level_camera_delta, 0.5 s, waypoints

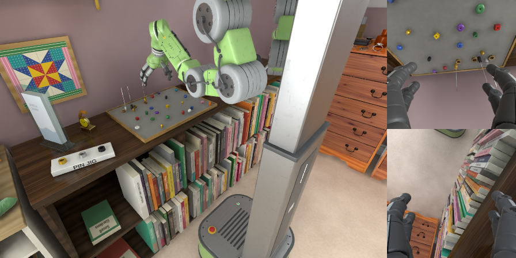R 470 463 1226, 0 100 0, -93 0 37, 126, tips 18 -74 147, 18 74 147, -18 74 147, -18 -74 147. L -194 356 996, -24 89 38, -85 0 -53, 112, tips 18 64 147, 18 -64 147, -18 -64 147, -18 64 147. Base. Camera 549, -2 55 83, 100 3 0

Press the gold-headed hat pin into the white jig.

R500500500500500500500 L417519589519506512469t500487500i500521499m500521499r500479499 B500500500
